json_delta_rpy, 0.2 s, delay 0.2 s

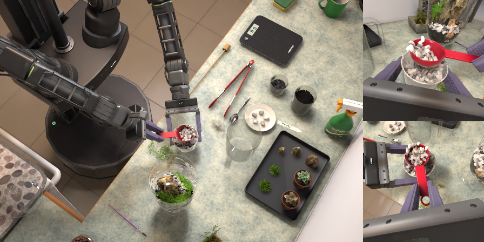R 571 -149 1045, 48 35 -81, 63 -78 3, 21. L 643 -96 992, 60 -69 -41, -78 -62 -9, 87. Camera 959 -575 2375, -24 35 -91, 83 56 -1

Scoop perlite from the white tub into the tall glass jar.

{"right": {"grip": 0.00}, "left": {"grip": 0.71}}
